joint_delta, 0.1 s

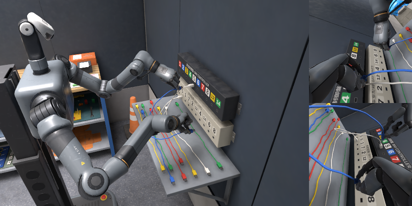R joints 22 52 -30 113 40 -40 -21, 645 -181 149, 60 -8 -80, 44 86 24, 2, tips 15 33 123, 25 58 125, 6 45 64, -13 42 57. L joints 41 15 -27 109 20 -74 -19, 649 1 293, 60 9 -80, -45 86 -24, 2, tips 16 -34 123, 25 -60 124, 6 -45 64, -13 -42 57. Torso joints 706. Base. Camera 275 -961 870, 21 81 -55, 96 -28 -4

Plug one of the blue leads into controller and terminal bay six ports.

R589534444402725573318498t504515495i499485494m500500500r500499501 L556486502409571557443498t503488496i499513495m500500500r500501500 B500500500
